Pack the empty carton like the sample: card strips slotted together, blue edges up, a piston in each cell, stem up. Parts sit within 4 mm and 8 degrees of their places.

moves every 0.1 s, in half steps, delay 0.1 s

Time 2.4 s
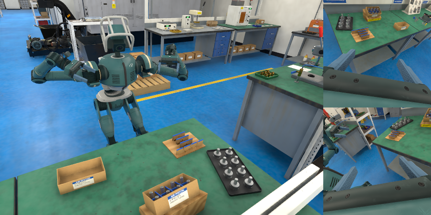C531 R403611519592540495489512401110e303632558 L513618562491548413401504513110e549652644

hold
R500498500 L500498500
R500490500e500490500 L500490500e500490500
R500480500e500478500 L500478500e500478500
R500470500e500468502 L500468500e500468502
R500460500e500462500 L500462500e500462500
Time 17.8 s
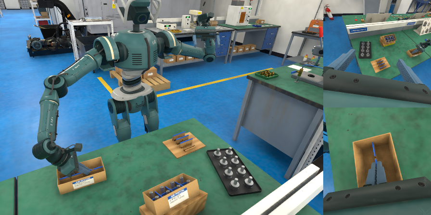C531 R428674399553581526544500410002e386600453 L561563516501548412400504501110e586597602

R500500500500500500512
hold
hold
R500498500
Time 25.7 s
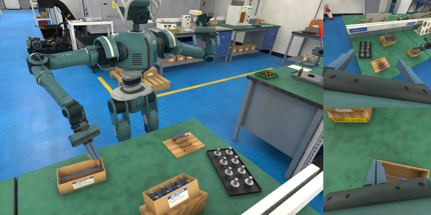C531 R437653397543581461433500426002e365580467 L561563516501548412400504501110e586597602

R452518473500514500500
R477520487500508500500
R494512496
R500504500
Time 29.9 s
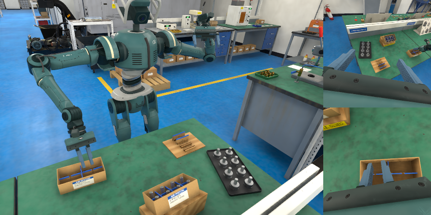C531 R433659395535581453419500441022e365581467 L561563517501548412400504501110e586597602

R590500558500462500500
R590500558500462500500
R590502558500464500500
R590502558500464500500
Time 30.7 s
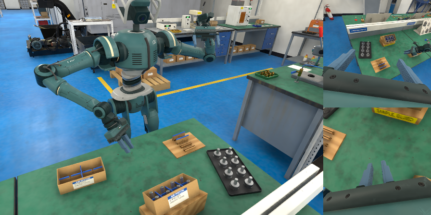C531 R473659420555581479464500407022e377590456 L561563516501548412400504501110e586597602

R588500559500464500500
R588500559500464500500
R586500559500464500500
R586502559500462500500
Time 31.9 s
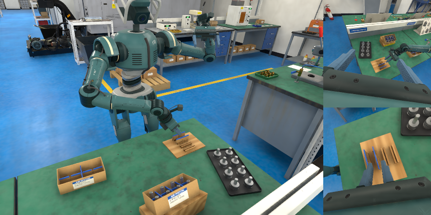C531 R531661459552581527546500411022e428606445 L561563516501548412400504501110e587597602

R517522511500494500500
R504514504500498500500
hold
hold
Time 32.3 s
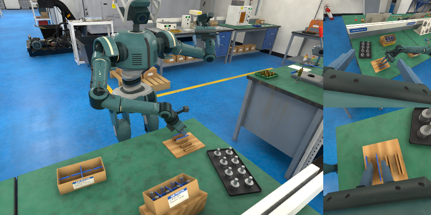C531 R536665462549581531553500415022e435608447 L561563516501548412400504501110e587597602

hold
R515514509500502500500
R529528518500504500500
R527534516
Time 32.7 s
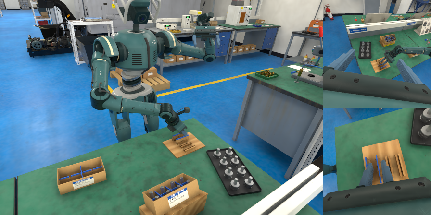C531 R538667464549581531552500415022e436609447 L561563516501548412400504501110e587597602

R515532509
R506524504
R502512502
R500504500
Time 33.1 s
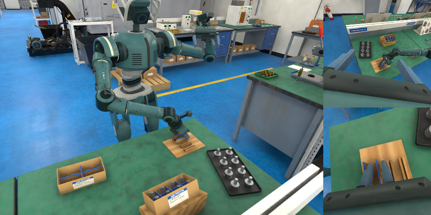C531 R541673466550581530552500414022e441613450 L561563516501548412400504501110e587597602

hold
R500500498500500500478
hold
hold
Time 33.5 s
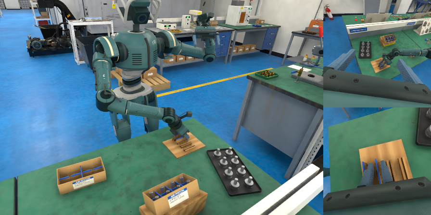C531 R541674466550581530552500414019e441613450 L561563516501548412400504501110e586597602

hold
hold
hold
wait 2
R500482500
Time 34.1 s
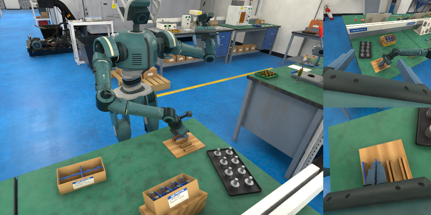C531 R541674465550581530552500414002e441613450 L561563516501548412400504501110e586597602

R498462500500502500500
R487436491500514500500
R475420480500526500500
R452428465500532500500e434454474
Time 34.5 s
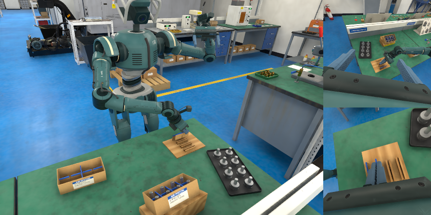C531 R539663464552581526545500411002e438609448 L561563516501548412400504501110e586597602

R429450452500532500500e415460479
R414474443502530500500
R410490442502528500500
R410498442500528500500
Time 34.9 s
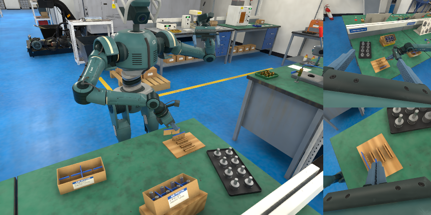C531 R523654453557581513522500403002e420601443 L561563516501548412400504501110e586597602

R410502442500526500500
R408502440500526500500
R408502440500526502500
R410500440500526502500
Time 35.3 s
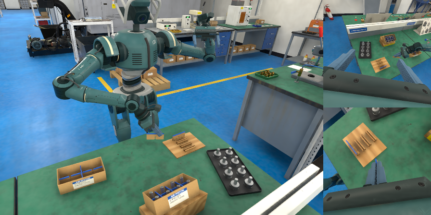C531 R502654440559581501502500400002e399597446 L561563516501548412400504501110e586597602

R408500440500526500500
R408500440500526500500
R408502442502526500500
R408500440500528500500
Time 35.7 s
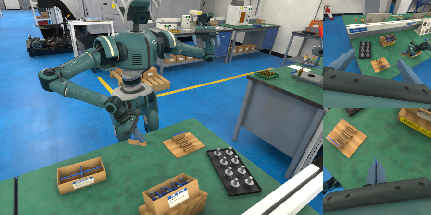C531 R482653427557581489482500402002e382591453 L561563516501548412400504501110e586597602

R406500440500528502500
R406502440500526502500
R406502440500526500500
R408500440500528500500
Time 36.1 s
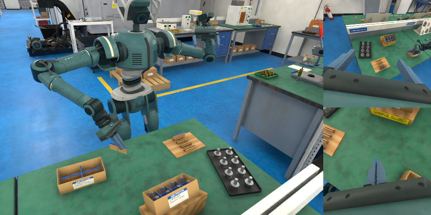C531 R461654414554581478462500408002e371585461 L561563517501548412400504501110e586597602

R406500440500528500500
R406502440500526500500
R406502440498526502500
R406502440498528502500
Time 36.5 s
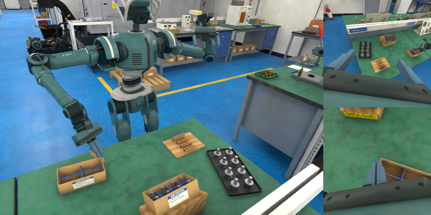C531 R440654401548581467443500418002e365580467 L561563517501548412400504501110e586597602

R406500440500528500500
R415506447500524500500
R429512456500520502500
R454518473500512502500
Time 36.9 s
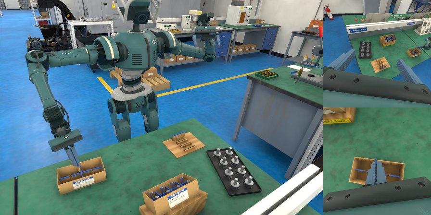C531 R420654389541581458429500430002e363578470 L561563517501548412400504501110e586597602

R479520487500506500500
R492514495
hold
hold
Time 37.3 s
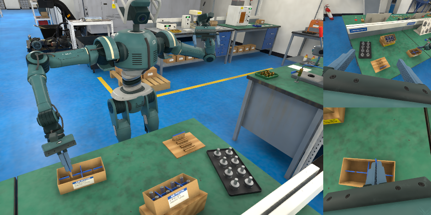C531 R416657386539581457426500433002e363579469 L561563516501548412400504501110e586597602

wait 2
R502510502
R504518504500498500500
R502520502
R500516500500502500500
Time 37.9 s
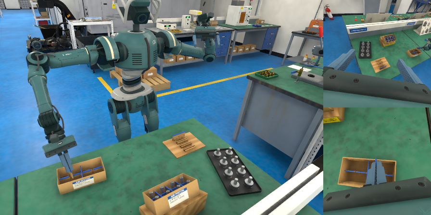C531 R416659386539581457426500433002e364579468 L561563517501548412400504501110e586597602

R498512498500516500500
R496512496500530500500
R494510496500536500500
R494512496500536500500
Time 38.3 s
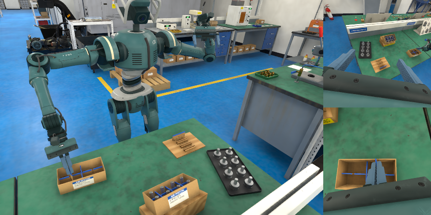C531 R415663386534581453419500442002e364580468 L561563517501548412400504501110e586597602

R496518498500522500500
R498522498
R498514500
hold
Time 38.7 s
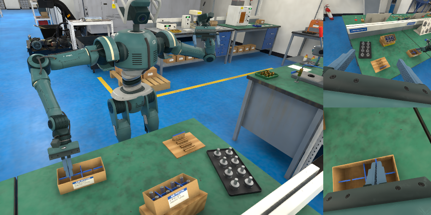C531 R414666385525581448410500456002e365581466 L561563517501548412400504501110e586597602

R500500500
hold
hold
R500504500500502500500
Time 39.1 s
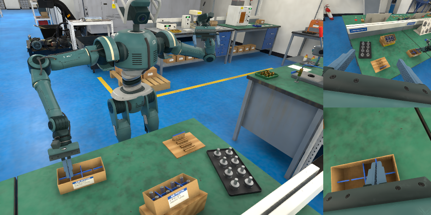C531 R414667385525581448410500456002e365582466 L561563517501548412400504501110e586597602

R498510498
R498516498500502500500
R500520500
R500522500
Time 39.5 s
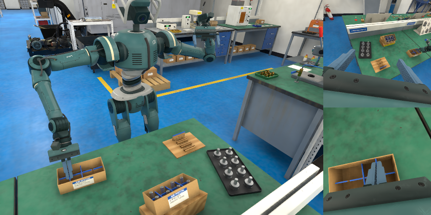C531 R414669385525581447410500457002e366582466 L561563517501548412400504501110e586597602

R500522500
R500516500
R502510500
hold
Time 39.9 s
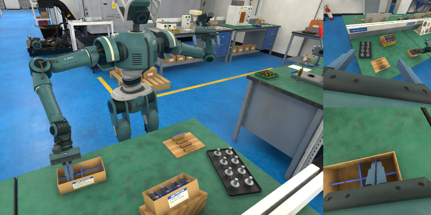C531 R414673385525581447410500457002e367584464 L561563516501548412400504501110e586597602

hold
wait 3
R498502502
hold
hold
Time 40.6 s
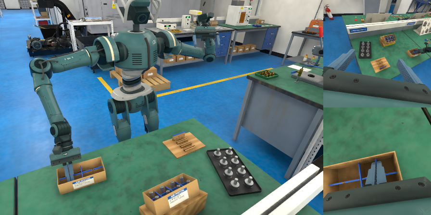C531 R414674385524581447410499457002e368585464 L561563517501548412400504501110e586597602

hold
R500502500502500500514
R500502500502500500512
R500500500500500500500
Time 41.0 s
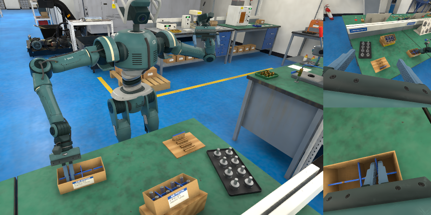C531 R414674385525581447410500457007e367585464 L561563517501548412400504501110e586597602

hold
R500480500
R500446498
R514428507500492500508
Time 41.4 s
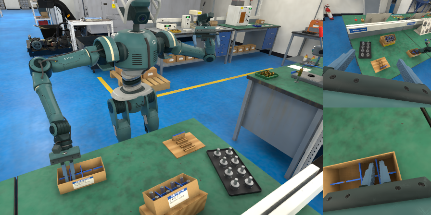C531 R414671385525581447410500457014e367584465 L561563516501548412400504501110e586597602

R538436524500476500500
R561458540500464500500
R580480555500462500500
R592494564500462500500
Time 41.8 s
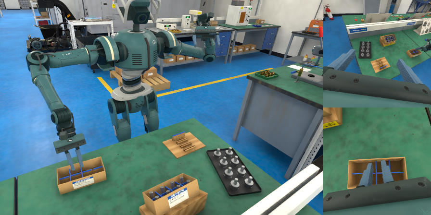C531 R424659392534581453420500441022e364579468 L561563517501548412400504501110e586597602

R594500568500464500500
R594502568500464500500
R594502566500462500500
R594502566500462500500
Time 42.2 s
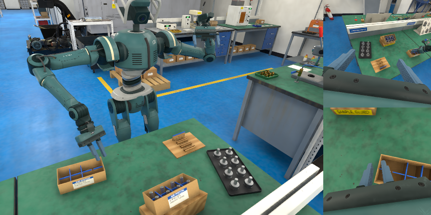C531 R445659406545582464439499421022e365581466 L561563517501548412400504501110e586597602

R594500568500464498500
R592500568502464500500
R592500568502462500500e538532470
R592500568500462500500e544528467
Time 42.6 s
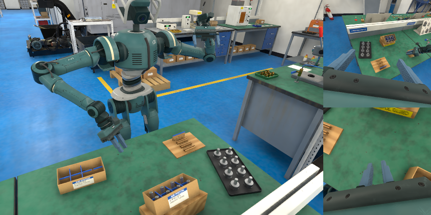C531 R466659421553582479464499407022e371587461 L561563517501548412400504501110e586597602

R590500568500464500500
R590502568500464500500
R590502568500464500500
R590500566500464500500
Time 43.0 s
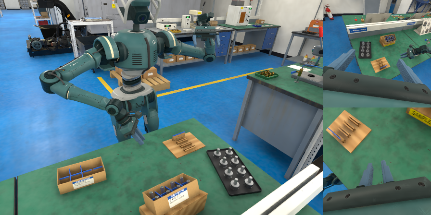C531 R486660436557582495492499400022e382594454 L561563517501548412400504501110e586596602

R590500566500464500500
R588502567500464500500
R588502569500462500500
R588502569500462500500e595522484
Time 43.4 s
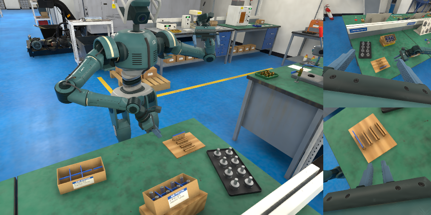C531 R507660451556582511520499402022e399603448 L561563516501548412400504501110e586596602

R588500567500464500500e599514488
R582504563500466500500
R572514556500470500500
R553520541500478500500
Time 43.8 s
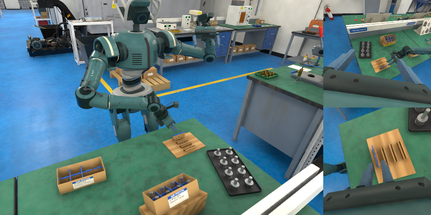C531 R524661464551582524543500410022e421607446 L561563517501548412400504501110e586597602

R527522522500488500500
R508518507
R502510502
hold
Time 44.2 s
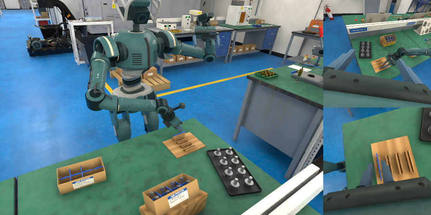C531 R531665470548583530553500415022e431610447 L561563516501548412400504501110e586597602

R500500500
hold
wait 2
R500498498
hold
